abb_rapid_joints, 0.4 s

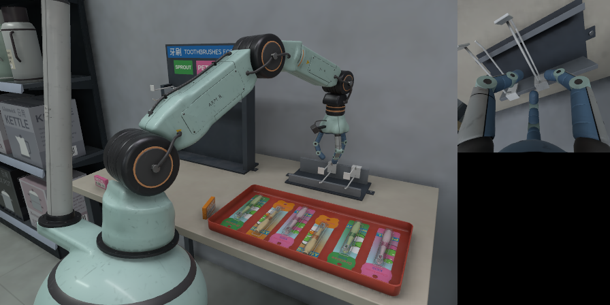R joints 18 45 56 4 67 -55, 598 -203 98, 1 0 -100, 82 58 1, 41, tips 0 -28 147, 25 14 147, -25 14 147. Torso joints 159. Base. Camera -431 -480 493, 78 53 -34, 55 -83 -3
MoveAbsJ [18.5,45.0,56.5,3.7,67.3,-54.9], vmax, fine, tool0;
g_MoveTo 40.8;
Set_thumb [0.0,-28.1,146.8];
Set_index [24.7,14.3,146.6];
Set_middle [-24.7,14.4,146.7];
Set_torso [158.7];
Set_base [0.0,0.0,0.0];

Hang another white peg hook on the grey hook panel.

MoveAbsJ [18.5,46.1,58.4,4.4,64.3,-54.9], vmax, fine, tool0;
g_MoveTo 24.6;
Set_thumb [0.0,-19.2,146.8];
Set_index [17.8,9.8,146.6];
Set_middle [-16.8,10.3,146.7];
Set_base [0.0,0.1,0.0];
